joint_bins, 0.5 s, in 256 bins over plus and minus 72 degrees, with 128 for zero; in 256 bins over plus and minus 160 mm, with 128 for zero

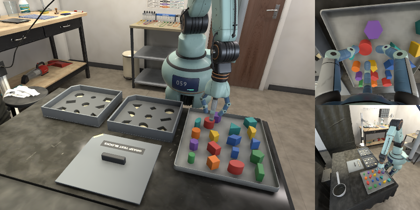R joints -23 28 123 -10 20 -25, 348 163 828, 1 0 -100, 54 84 1, 46, tips 0 -31 146, 27 15 146, -27 15 146. Torso joints 265. Base. Camera 1091 143 1280, -83 -23 -51, -29 96 3

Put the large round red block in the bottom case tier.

129 129 129 128 126 139 83 128 128 128 128 128 128 128 128 128 128 128 128 128
